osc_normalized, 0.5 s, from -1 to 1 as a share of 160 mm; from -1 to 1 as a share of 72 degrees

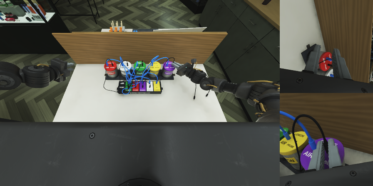R 659 -270 151, 78 60 -20, 61 -79 0, 9. L 514 421 270, 81 -1 -59, 53 -41 74, 25. Base. Head 0 63. Camera 111 1 704, 46 0 -89, 0 -100 0

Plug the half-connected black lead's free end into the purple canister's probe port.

[-0.001, 0.000, -0.064, -0.006, 0.008, 0.001, 0.99, 0.000, 0.000, 0.000, 0.000, 0.000, 0.000, 0.55, 0.000, 0.000, 0.000, 0.000, 0.000]
